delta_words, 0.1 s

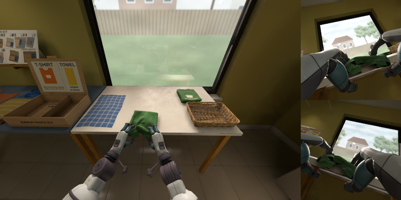R -1 590 429, -37 51 77, 1 -83 56, 64, tips 22 15 154, 30 99 155, 6 101 154. L -125 593 439, 38 54 75, 0 81 -58, 68, tips 21 -16 153, 30 -102 154, 6 -106 154. Base. Head 0 35. Camera 582, 0 57 82, 100 0 0

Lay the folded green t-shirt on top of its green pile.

R up 1 near 2 tipaway 2 close 7t500501500i500499500m500497500 L near 4 tipaway 2 close 3t500498500i500503500m500502500 B500500500
